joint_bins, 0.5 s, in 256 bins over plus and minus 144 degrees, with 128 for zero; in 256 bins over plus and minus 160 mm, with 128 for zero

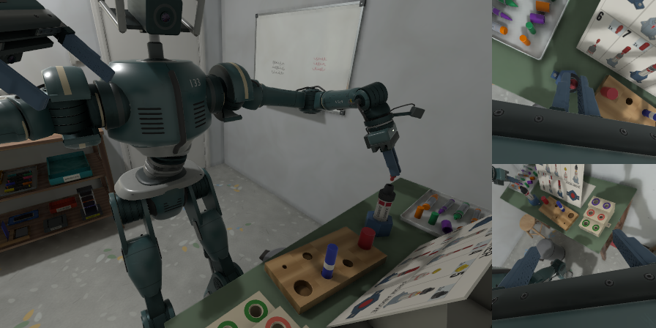R joints 82 68 -22 126 -65 92 27, 335 -211 449, 47 57 -68, 68 -72 -13, 110. L joints 51 75 -40 105 -115 81 40, 501 450 202, 47 13 -87, 28 -96 0, 12. Torso joints 385. Base. Camera 738 -234 496, -72 55 -43, 60 80 2

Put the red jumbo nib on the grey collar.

128 128 128 128 128 128 128 255 125 128 127 128 127 125 129 0 128 128 128 128
